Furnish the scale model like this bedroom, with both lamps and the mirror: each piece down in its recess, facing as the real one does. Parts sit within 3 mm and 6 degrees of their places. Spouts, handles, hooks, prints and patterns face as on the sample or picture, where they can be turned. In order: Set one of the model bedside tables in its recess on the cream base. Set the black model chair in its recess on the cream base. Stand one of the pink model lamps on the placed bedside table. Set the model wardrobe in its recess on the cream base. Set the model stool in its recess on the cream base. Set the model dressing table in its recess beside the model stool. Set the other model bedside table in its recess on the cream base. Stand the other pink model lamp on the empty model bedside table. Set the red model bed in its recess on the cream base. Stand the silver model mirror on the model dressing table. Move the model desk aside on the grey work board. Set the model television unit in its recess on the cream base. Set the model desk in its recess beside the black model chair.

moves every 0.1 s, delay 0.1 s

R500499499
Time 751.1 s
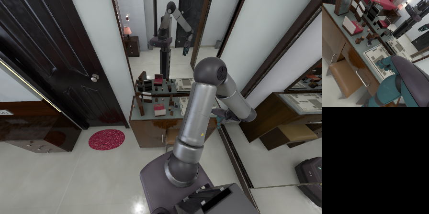C550 R588659352500600500457500590096t515488623i521606624m504606625r487607622l472604602e538549327 E474550

E507499
E526496
E554492
R499500499 E584488
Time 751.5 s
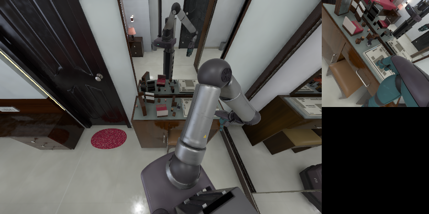C549 R595659346500600500462500593096t515488623i521606624m504606625r487607622l472604602e544549324 E478550

E613484
E636480
E653477
E662476
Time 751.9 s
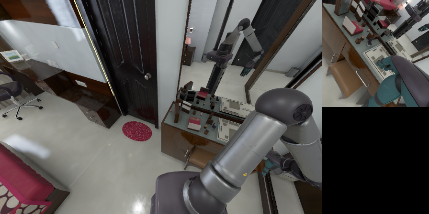C545 R638660286500600500510500600096t515488623i521606624m504606625r487607622l472604602e582551291 E506546

E662476
E655477
E639479
E617483
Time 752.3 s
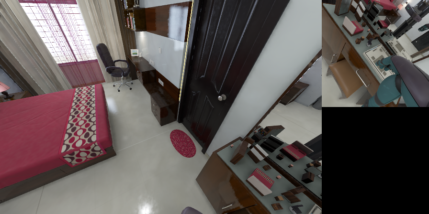C539 R643662183500600500571500570096t515488623i521606624m504606625r487607622l472604602e603553222 E545540

E589487
E556492
hold
hold
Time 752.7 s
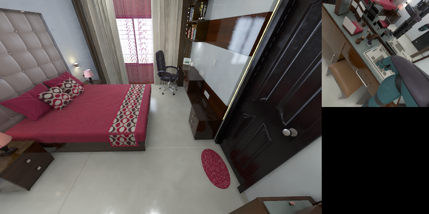C536 R616664133500600500592500539096t515488623i521606624m504606625r487607622l472604602e594554184 E567536

hold
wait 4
E492501
E474503
E447506
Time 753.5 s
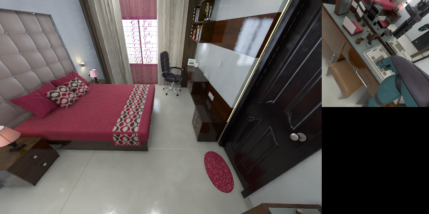C536 R615664131500600500593500538096t515488623i521606624m504606625r487607622l472604602e593554183 E568536

E417509
E390513
E366515
E348517
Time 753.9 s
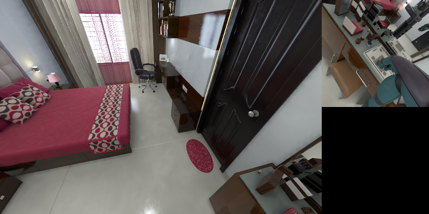C538 R638663170500600500577500564096t515488623i521606624m504606625r487607622l472604602e602553213 E550538

E336519
E332519
E334519
E343518
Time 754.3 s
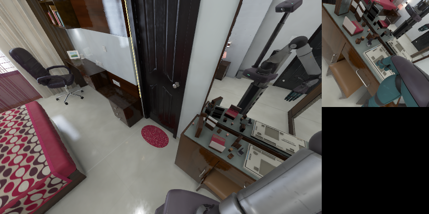C542 R643661272500600500520500598096t515488623i521606624m504606625r487607622l472604602e588552282 E511543

E359516
E380514
E407510
E438507
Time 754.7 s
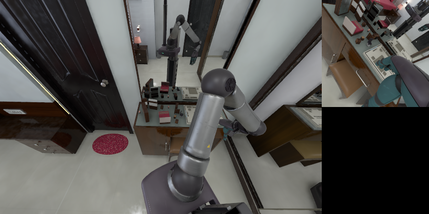C547 R589660350500600500458500591096t515488623i521606624m504606625r487607622l472604602e539550326 E475547

hold
hold
hold
hold
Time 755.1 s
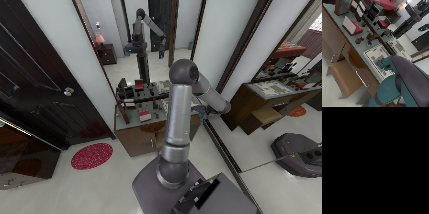C548 R562659367500600500439500580096t515488623i521606624m504606625r487607622l472604602e518550333 E463548

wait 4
R502500502501500499500
R505501508503500496500
R510503516506500493500
R514504523509500490500
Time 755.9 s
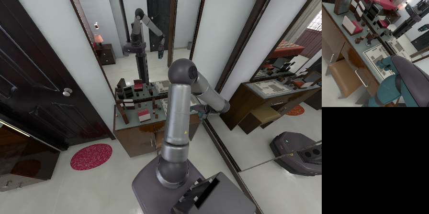C548 R562659368501600501439500579096t515488623i521606624m504606625r487607622l472604602e517550333 E462548

R519505530511501486500e502503503
R523505536513501483500e503503503
R528504541514502480500e503503504
R532503543514504477500e503505505
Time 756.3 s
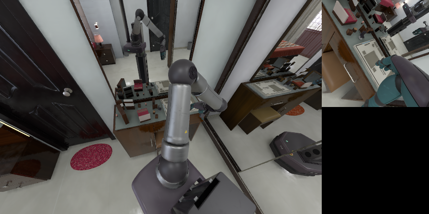C548 R568661378516598512440500580096t515488623i521606624m504606625r487607622l472604602e518551334 E462548

R536502543513506475500e503506506
R538502540510508473500e503507506
R538503536507510473500e504507507
R537505529503512473500e504508508
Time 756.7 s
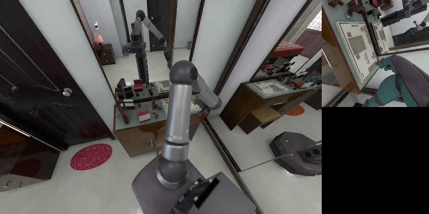C548 R581662394543587524445504583096t515488623i521606624m504606625r487607622l472604602e519553336 E462548

R534509519499514475500e504509508
R528514509493516479500e504509509
R518519501488516483500e504510509
R502523498484513489500e502510509
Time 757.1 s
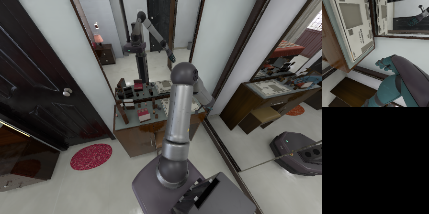C548 R594664402569570516462518591096t515488623i521606624m504606625r487607622l472604602e521556339 E462548

R482526502481507494500e499510509
R463528508479501500500e497510509
R446529512478496505500e496510509
R431530512478491511500e496509508
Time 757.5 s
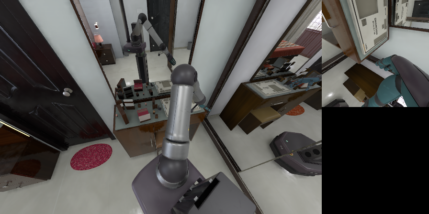C548 R592672402577564493474540588096t515488623i521606624m504606625r487607622l472604602e521559342 E462548

R420529511479487516500e497508508
R411525510480484521500e498508507
R404520510482481525500e498508507
R400515509486478527500e498508506
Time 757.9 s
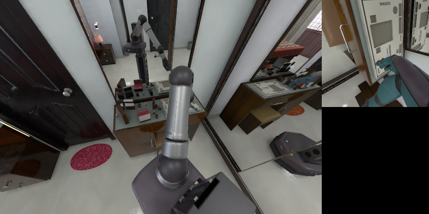C548 R566683406567572485457555571096t515488623i521606624m504606625r487607622l472604602e519562345 E462548

R399507509489477529500e499507505
R401500508493476530500e499507505
R406494508496477530500e499507505
R413488507499478528500e499506505
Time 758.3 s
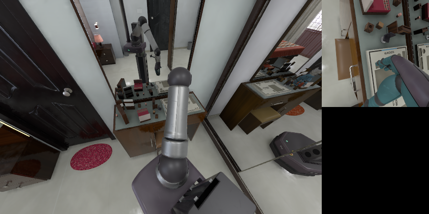C548 R531688409545589488424545547096t515488623i521606624m504606625r487607622l472604602e518565347 E462548

R422484506501480526500e500506504
R432483505502483524500e500506504
R444483504503486520500e500505503
R457484503504489516500e500504503
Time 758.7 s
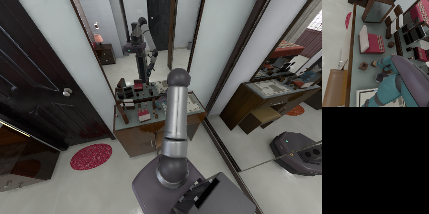C548 R502684412517598495405518526096t515488623i521606624m504606625r487607622l472604602e518567348 E462548

R469487502503492512500e500503502
R481491500502495508500e500502502
hold
R497498499
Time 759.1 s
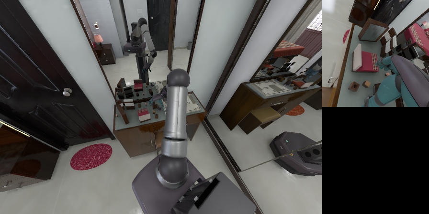C548 R489679414502600499401502515096t515488623i521606624m504606625r487607622l472604602e518567348 E462548

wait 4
R500499498
hold
R500498498
hold
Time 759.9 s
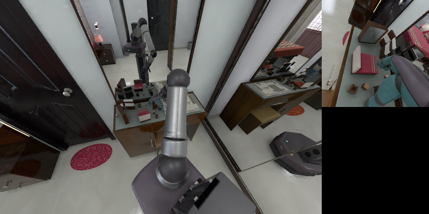C548 R488679413500600500401500515096t515488623i521606624m504606625r487607622l472604602e518568349 E462548

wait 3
Rr500499500
Ri501500500m501500500r500480501l501492504
Ri502500500m502500500r501448487l503463506
Ri502500500r502437457l507439486
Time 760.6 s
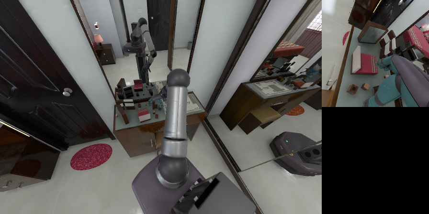C548 R488679413500600500401500515096t515488623i521606624m504606625r487602622l472603603e518567348 E462548

Rr502458447l506446460
Rr502486460l505473456
Rr501499487l501496474
Rr500500498l500500491
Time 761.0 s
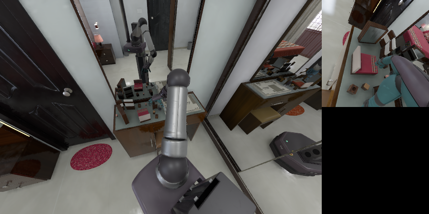C548 R488679413500600500401500515096t515488623i523606624m506606625r490540571l479538572e518567348 E462548

R500500499t500505501i501492501m500494500r500500497l500501494
R501504499t500512501i501485501m500488500
R501510500t500513501i500486501m500488500
R501521501t500513500i500489500m500488500
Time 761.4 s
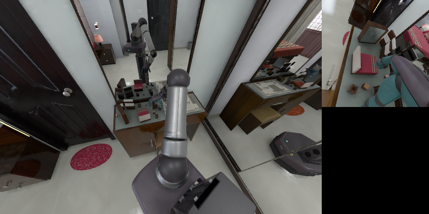C548 R488679413500600500401500514090t515493624i524597626m506600625r490540567l479539560e518568349 E462548

R501533502t500512500i500489500m500488500
R501543501t500513500i500489500m500488500
R501549501t500511500i500495500m500488500
R500549499501499501500t500504500i500495500m500495500
